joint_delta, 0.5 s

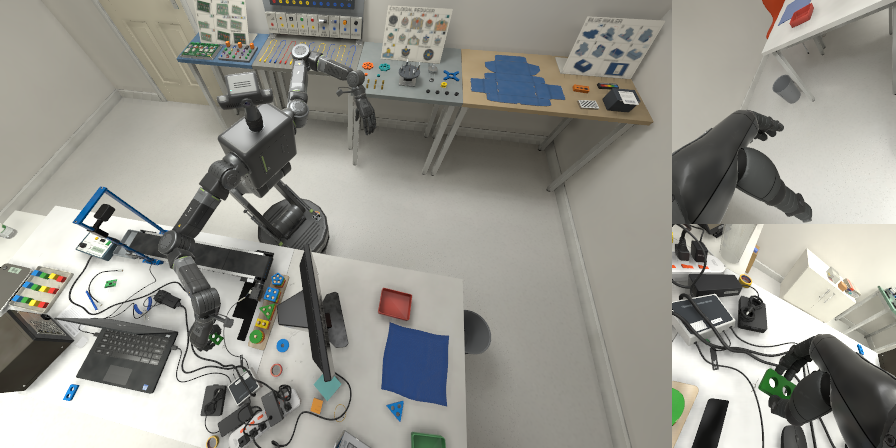R joints 12 74 8 84 37 -90 70, 392 -700 129, 0 0 -100, 14 -99 0, 26, tips 15 25 124, 23 67 125, 6 66 125, -10 42 56, -22 42 51. L joints 77 130 -72 124 124 -54 -38, 246 472 210, 0 0 -100, -91 42 0, 96, tips 15 12 123, 21 -106 124, 4 -106 125, -13 -107 122, -28 -104 102. Torso joints 219. Base. Camera 826 -457 1163, -31 35 -88, 79 61 -3

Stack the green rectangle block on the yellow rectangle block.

R544481449534486485514485t501516496i499492498m500492497r500500500l501499501 B500500500
